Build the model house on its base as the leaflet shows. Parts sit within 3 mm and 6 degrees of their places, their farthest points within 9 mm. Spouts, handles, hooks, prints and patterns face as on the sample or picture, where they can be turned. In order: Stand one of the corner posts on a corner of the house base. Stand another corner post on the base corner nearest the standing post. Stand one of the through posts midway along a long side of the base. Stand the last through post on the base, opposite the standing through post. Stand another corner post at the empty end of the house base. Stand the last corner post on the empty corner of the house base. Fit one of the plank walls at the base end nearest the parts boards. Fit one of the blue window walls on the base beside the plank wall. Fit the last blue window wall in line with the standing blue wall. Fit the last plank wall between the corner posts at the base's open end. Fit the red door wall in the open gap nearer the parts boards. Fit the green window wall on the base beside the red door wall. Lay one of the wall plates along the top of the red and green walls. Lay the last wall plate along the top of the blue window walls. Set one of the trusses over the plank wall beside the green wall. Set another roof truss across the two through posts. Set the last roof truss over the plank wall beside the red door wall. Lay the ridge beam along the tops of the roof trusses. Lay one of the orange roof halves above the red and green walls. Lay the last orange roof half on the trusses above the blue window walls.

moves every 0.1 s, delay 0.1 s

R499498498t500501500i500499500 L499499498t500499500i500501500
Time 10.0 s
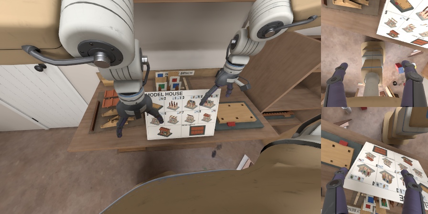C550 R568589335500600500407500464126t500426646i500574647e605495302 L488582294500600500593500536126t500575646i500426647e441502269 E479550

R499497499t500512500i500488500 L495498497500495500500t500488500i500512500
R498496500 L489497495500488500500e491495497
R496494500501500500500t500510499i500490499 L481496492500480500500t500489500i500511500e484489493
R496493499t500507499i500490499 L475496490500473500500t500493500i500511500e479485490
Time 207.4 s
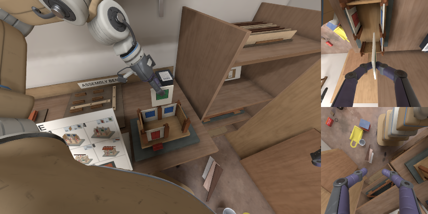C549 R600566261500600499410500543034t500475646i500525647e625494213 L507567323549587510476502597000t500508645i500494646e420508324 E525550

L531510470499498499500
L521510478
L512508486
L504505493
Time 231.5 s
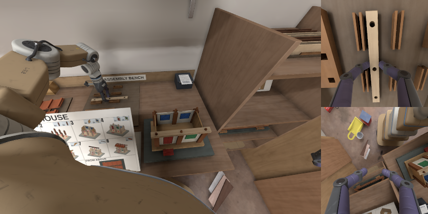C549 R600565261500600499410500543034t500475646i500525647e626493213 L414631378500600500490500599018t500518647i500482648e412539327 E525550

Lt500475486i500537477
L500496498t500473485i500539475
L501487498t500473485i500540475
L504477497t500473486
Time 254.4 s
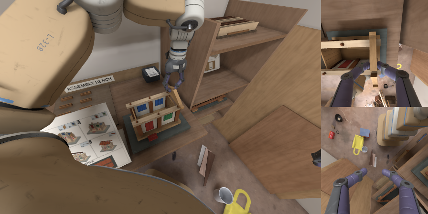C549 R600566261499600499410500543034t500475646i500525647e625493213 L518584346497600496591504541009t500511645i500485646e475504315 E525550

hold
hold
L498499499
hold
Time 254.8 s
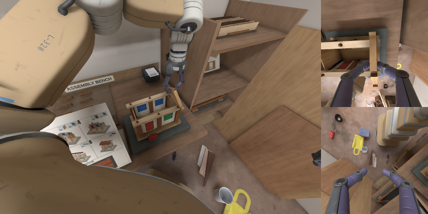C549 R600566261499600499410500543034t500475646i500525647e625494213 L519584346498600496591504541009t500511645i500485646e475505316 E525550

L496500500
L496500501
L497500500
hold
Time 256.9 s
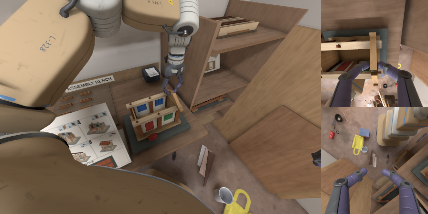C549 R600566261499600499410500543034t500475646i500525647e625494213 L518586346498600495591503542021t500518645i500480646e473506317 E525550

L491479501500499500500
L478488506500496500500
L466498511500493500500
L455507514500490499500t500500501
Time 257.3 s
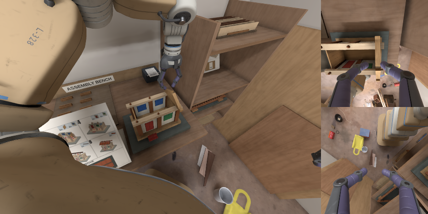C549 R600566261499600500410500543034t500475646i500525647e625494213 L512580348499600496589503545027t500522645i500478646e470502316 E525550

L451513515501489500500
L450517516501488500500
L452518515501488500500
L451520515501488500500
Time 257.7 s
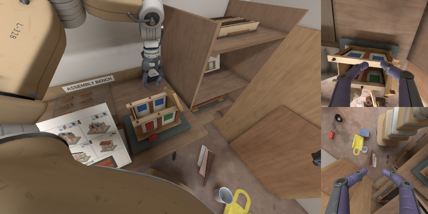C549 R600566261499600499410500543034t500475646i500525647e625494213 L493586355500600497580502559027t500522646i500478646e453503323 E525550

L452520516501489501500
L452521516501488501500
L452522516501488500500
L453523516501488500500
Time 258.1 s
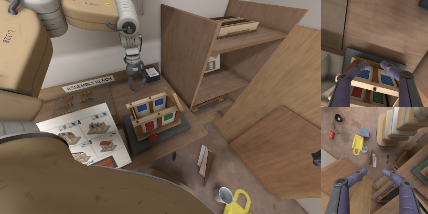C549 R600566261499600499410500543034t500475646i500525647e625494213 L473595362500600498569502572027t500522646i500478646e437509327 E525550

L454524516501488500500
L457523514501489500500
L458522514501489501500
L468517510501492501500
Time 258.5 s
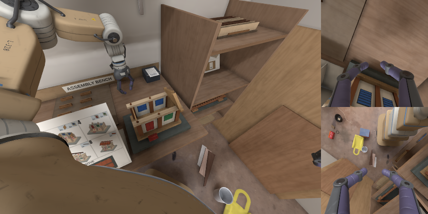C549 R600565261499600499410500543034t500475646i500525647e626494213 L454606369501600498556501583027t500522646i500478646e425516328 E525550

L477511507501494501500
L489505503501497500500
hold
hold
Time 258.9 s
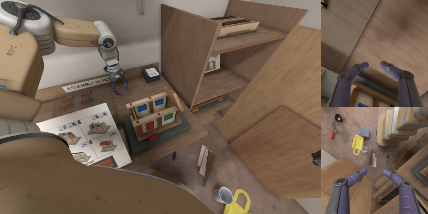C549 R600565261500600499410500543034t500475646i500525647e626494213 L446611372501600499549501587027t500522646i500478646e421520328 E525550

L500498498
hold
B500501505
B499503515
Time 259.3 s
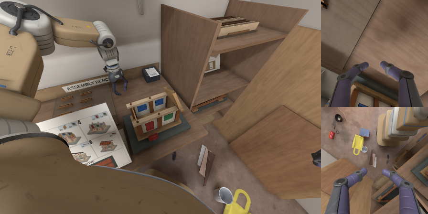C549 R600565261500600499410500543034t500475646i500525647e625494213 L446611372501600499549501587027t500522646i500478646e421520328 E525550

B497505526
B496508536
B495510547
B494511556
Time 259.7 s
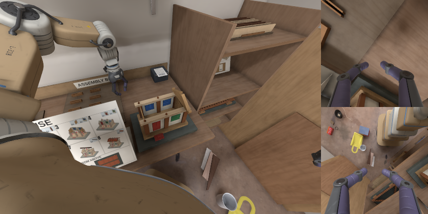C549 R600566260499600499410500543034t500475646i500525647e625494211 L445610372500600499549501587027t500522646i500478646e423520329 E525550

B493513563
B492514569
B491515576
B491516578
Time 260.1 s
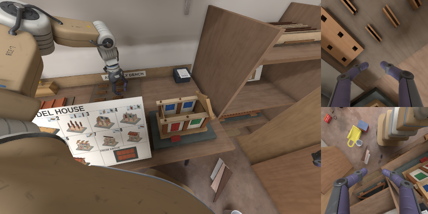C550 R600566260499600499410500543034t500475646i500525647e626494209 L446611372501600499549501587027t500522646i500478646e424520330 E525550

B491517580
B490517581
B490516581
B491516579
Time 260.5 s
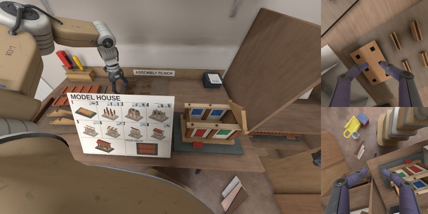C550 R600566260499600499410500543034t500475646i500525647e626493209 L446611372501600499549501587027t500522646i500478646e425520330 E525550

B492515574
B492514569
B493513563
B494511555
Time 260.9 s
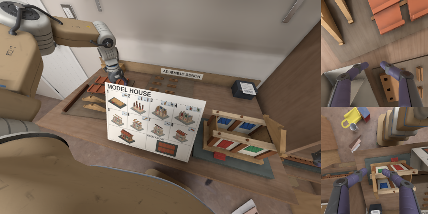C550 R600565260500600499410500543034t500475646i500525647e626493210 L446611372501600499549500587027t500522646i500478646e424520329 E525550

B495509546
B496507534
B497505523
B499503513
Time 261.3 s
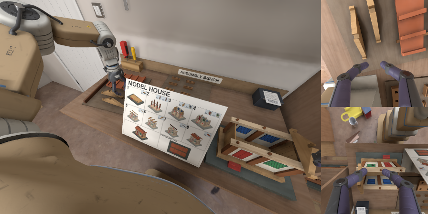C549 R600565260500600499410500543034t500475646i500525647e626494212 L446611372501600499549500587027t500522646i500478646e422520328 E525550

hold
hold
hold
hold
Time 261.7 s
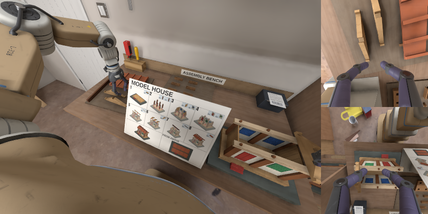C550 R600566261499600499410500543034t500475646i500525647e625494213 L446611372501600499549501587027t500522646i500478646e421520328 E525550

hold
hold
hold
L491500498500498500500
L481501497501495500500e487508498
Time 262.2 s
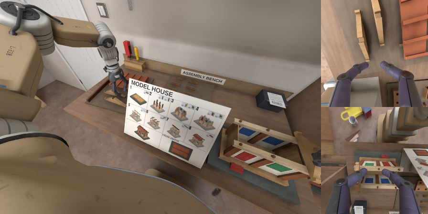C549 R600565261500600499410500543034t500475646i500525647e626494213 L446611372501600499549500587027t500522646i500478646e421520328 E525550

L472501496501493500500
L467502495501493501500
L470502496500495501500
L477504497500497500500
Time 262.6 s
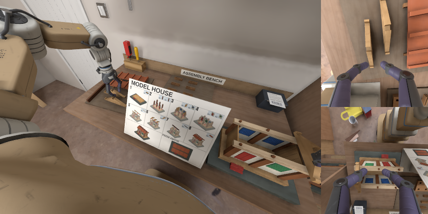C549 R600566261500600499410500543034t500475646i500525647e626494213 L435612371500600500542500591027t500522646i500478646e413523325 E525550

L487507498
L495509498
L500506499
hold
